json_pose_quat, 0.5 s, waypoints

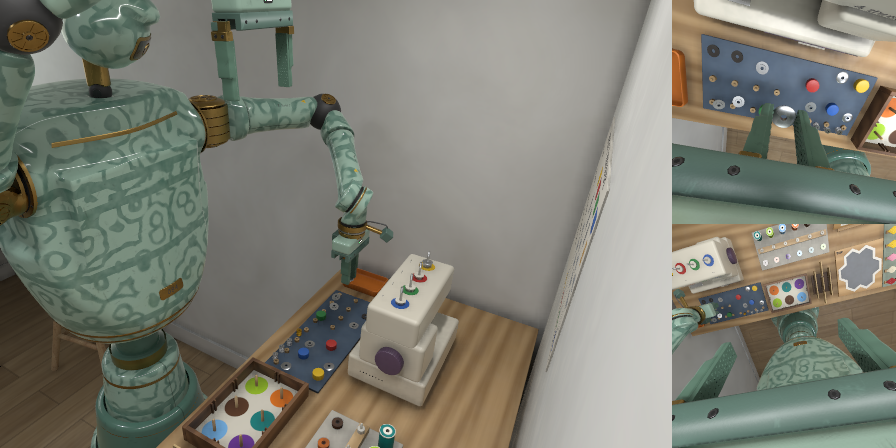R 382 11 712, 6 0 -100, 0 -100 0, 110. L 375 346 197, 1 -1 -100, 1 -100 1, 24. Base. Camera 801 -520 847, -42 78 -46, 87 50 4
{"right": {"position": [0.382, 0.011, 0.712], "rotation": [0.000, 1.000, -0.002, 0.030], "gripper": 0.110}, "left": {"position": [0.375, 0.346, 0.197], "rotation": [0.006, 1.000, 0.005, 0.003], "gripper": 0.024}, "base": [0.000, 0.000, 0.000]}

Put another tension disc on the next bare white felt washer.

{"left": {"position": [0.476, 0.380, 0.315], "rotation": [0.000, 1.000, 0.005, 0.004], "gripper": 0.021}}
